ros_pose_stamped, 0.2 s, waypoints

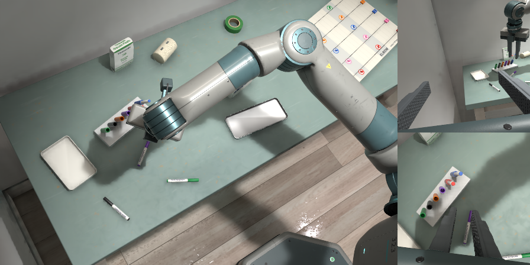R 729 -255 114, 18 -34 -92, -98 1 -19, 28. L 616 278 227, 69 -72 -9, -72 -69 -4, 128. Camera 645 232 1133, -4 -45 -89, -97 -21 15
right_pose: {position: {x: 0.7291, y: -0.2548, z: 0.1137}, orientation: {x: 0.679, y: -0.707, z: 0.189, w: 0.056}}
right_gripper: {position: 0.0279}
left_pose: {position: {x: 0.6158, y: 0.2779, z: 0.2267}, orientation: {x: 0.675, y: -0.302, z: 0.624, w: 0.251}}
left_gripper: {position: 0.1280}

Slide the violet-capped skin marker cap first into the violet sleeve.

right_pose: {position: {x: 0.7309, y: -0.2022, z: 0.0745}, orientation: {x: 0.641, y: -0.686, z: 0.255, w: 0.231}}
left_pose: {position: {x: 0.6158, y: 0.2784, z: 0.2266}, orientation: {x: 0.675, y: -0.302, z: 0.625, w: 0.251}}
